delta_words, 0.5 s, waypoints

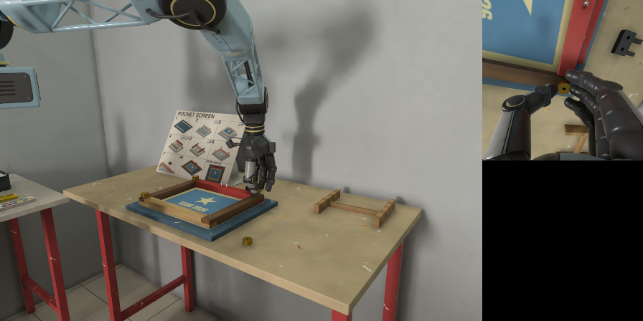R 46 361 1077, 4 100 7, 47 -8 88, 20, tips 0 -20 175, 30 13 176, 0 23 179, -30 15 176. Camera 433, -1 25 97, 100 2 0

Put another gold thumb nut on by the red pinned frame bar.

R down 5 close 15t500507497i500500500m500487496r500501500
